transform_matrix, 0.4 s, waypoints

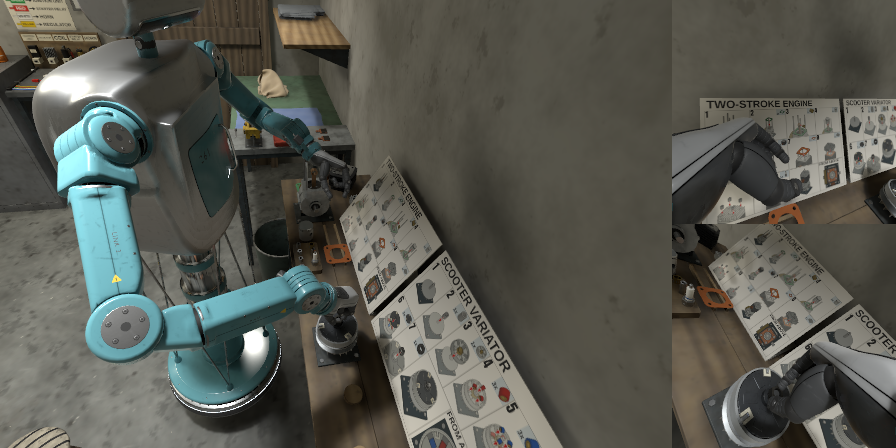R 462 -258 122, -1 0 -100, 81 59 0, 5, tips 17 34 124, 15 62 125, 7 45 62. L 432 90 231, 19 -72 -67, -97 -25 0, 15, tips 15 -26 124, 15 -69 125, 6 -44 74. Base. Camera 445 -732 836, -1 75 -66, 100 6 6
right matrix: -0.587 0.810 -0.007 0.462 0.810 0.587 0.002 -0.258 0.006 -0.004 -1.000 0.122; gripper: 0.005; thumb: 0.017 0.034 0.124; index: 0.015 0.062 0.125; middle: 0.007 0.045 0.062
left matrix: 0.166 -0.968 0.186 0.432 -0.651 -0.249 -0.717 0.090 0.740 -0.002 -0.672 0.231; gripper: 0.015; thumb: 0.015 -0.026 0.124; index: 0.015 -0.069 0.125; middle: 0.006 -0.044 0.074
base: 0.000 0.000 0.000

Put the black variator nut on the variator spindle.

right matrix: 0.033 0.999 0.002 0.461 0.999 -0.033 0.003 -0.258 0.003 0.002 -1.000 0.122; gripper: 0.000; thumb: 0.018 0.046 0.120; index: 0.017 0.049 0.121
left matrix: 0.166 -0.968 0.186 0.432 -0.652 -0.249 -0.716 0.090 0.740 -0.002 -0.673 0.231; index: 0.015 -0.068 0.125; middle: 0.006 -0.043 0.073
